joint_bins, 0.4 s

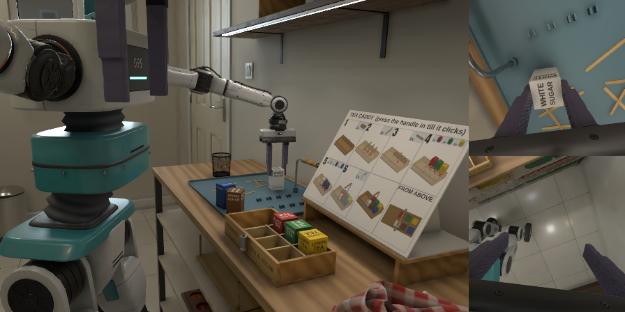R joints 165 74 -125 117 124 -115 45, 288 -359 417, 0 0 -100, 0 -100 0, 128. L joints 79 69 -96 64 94 -73 -77, 462 570 76, 0 0 -100, -95 -32 0, 46. Torso joints 400. Base. Camera 454 -798 432, -11 97 -21, 99 11 1

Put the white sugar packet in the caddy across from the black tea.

128 128 128 128 128 128 128 255 156 138 128 159 121 102 151 87 128 128 128 128
